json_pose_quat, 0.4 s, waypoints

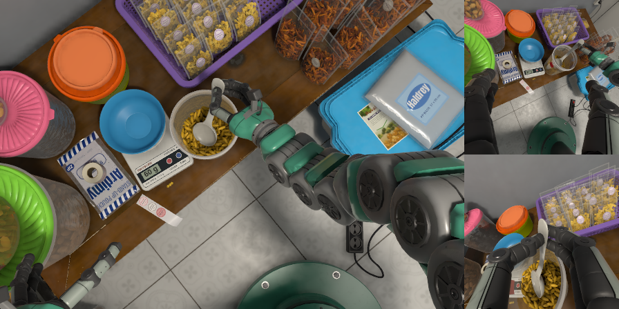R 776 -13 278, 84 29 -46, 16 -94 -30, 0, tips 0 -3 142, 12 10 147, -12 10 148. L 565 312 497, 56 -33 -76, -18 -94 28, 126, tips 0 75 145, 12 -74 147, -12 -74 147. Camera 558 45 1117, 10 -3 -99, -39 -92 0
{"right": {"position": [0.776, -0.013, 0.278], "rotation": [0.173, -0.854, 0.006, -0.491], "gripper": 0.000, "thumb": [0.000, -0.003, 0.142], "index": [0.012, 0.010, 0.147], "middle": [-0.012, 0.010, 0.148]}, "left": {"position": [0.565, 0.312, 0.497], "rotation": [0.163, 0.937, -0.041, 0.307], "gripper": 0.126, "thumb": [0.000, 0.075, 0.145], "index": [0.012, -0.074, 0.147], "middle": [-0.012, -0.074, 0.147]}}

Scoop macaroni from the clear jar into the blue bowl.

{"right": {"position": [0.771, -0.008, 0.258], "rotation": [0.231, -0.866, 0.059, -0.439], "thumb": [0.000, 0.011, 0.135], "index": [0.012, -0.014, 0.134], "middle": [-0.012, -0.014, 0.135]}}
